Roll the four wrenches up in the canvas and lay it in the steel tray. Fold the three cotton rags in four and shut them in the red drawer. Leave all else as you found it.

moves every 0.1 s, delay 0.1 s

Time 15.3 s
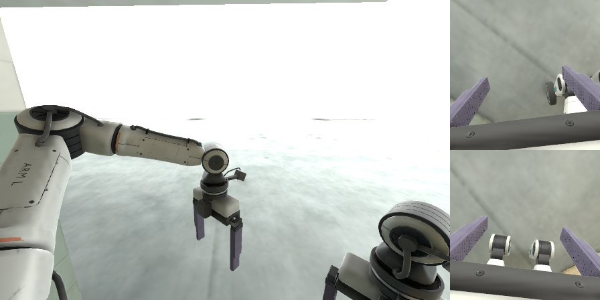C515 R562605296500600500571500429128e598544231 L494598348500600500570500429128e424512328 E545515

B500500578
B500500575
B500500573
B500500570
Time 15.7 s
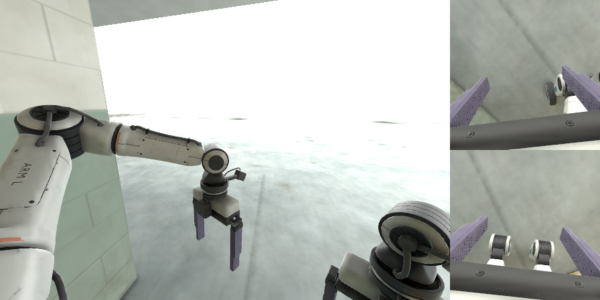C515 R562605296500600500571500429128e598544231 L494598348500600500570500429128e424512328 E545515

B500500566
B500500562
B500500558
B500500554
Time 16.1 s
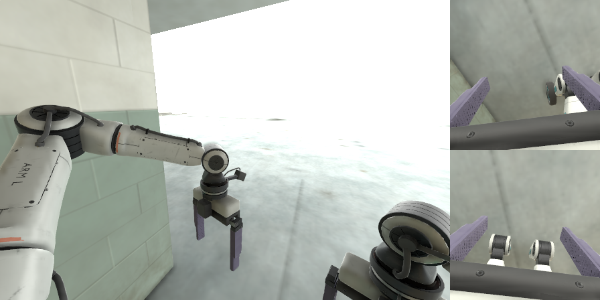C515 R562605296500600500571500429128e598544231 L494598348500600500570500429128e424512328 E545515

B500500550
B500500545
L501500500 B500500540
B500500535
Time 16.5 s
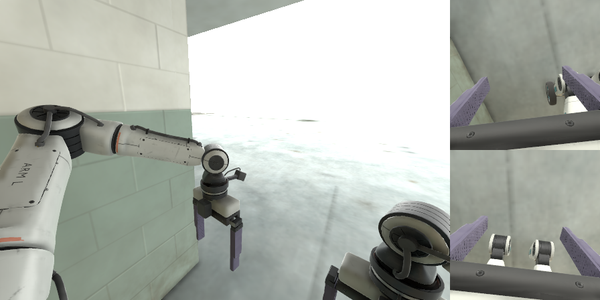C515 R562605296500600500571500429128e598544229 L494598348500600500570500429128e426512329 E545515

B500500529
B500500524
R501500499 B500500518
B500500513
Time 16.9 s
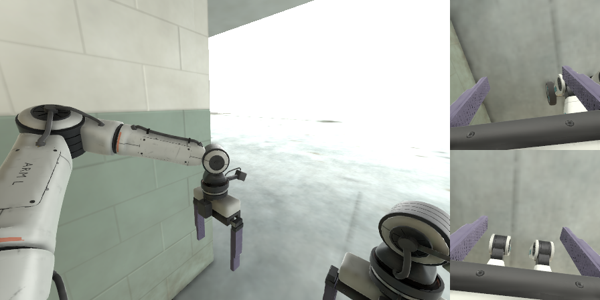C515 R562605296500600500571500429128e598544231 L495598348500600500570500429128e424512328 E545515

L501500500 B500500507
hold
B503500500
B508500500
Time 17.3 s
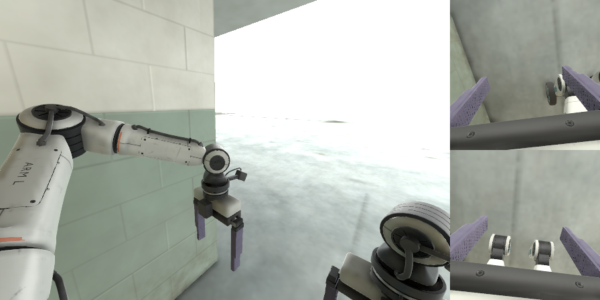C515 R562605296500600500571500429128e598544231 L495598348500600500570500429128e425512329 E545515

B514500500
B518500500
B523500500
B527500501
